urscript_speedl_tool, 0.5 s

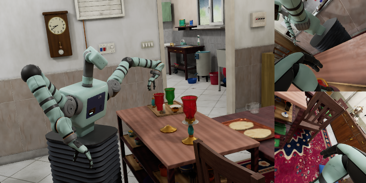R -307 599 1210, -8 100 6, 88 9 -46, 81, tips 13 -10 103, 18 89 104, 3 90 105. L 72 506 2214, -5 100 -7, 58 9 81, 50, tips 12 -8 104, 18 -71 105, 4 -71 105. Base. Camera 683, -2 23 97, 100 9 0

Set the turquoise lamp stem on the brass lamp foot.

speedl(in_tool([0.001, 0.000, 0.000, 0.00, 0.00, 0.00]), a=5) # right
rq_move(0) # right
set_thumb([0.000, 0.000, 0.000]) # right
set_index([0.000, 0.000, 0.000]) # right
set_middle([0.000, 0.000, 0.000]) # right
speedl(in_tool([0.031, 0.081, 0.110, -0.13, 0.00, 0.12]), a=5) # left
rq_move(94) # left
set_thumb([0.000, 0.000, 0.000]) # left
set_index([0.000, 0.000, 0.000]) # left
set_middle([0.000, 0.000, 0.000]) # left
set_base([0.000, 0.000, 0.000])
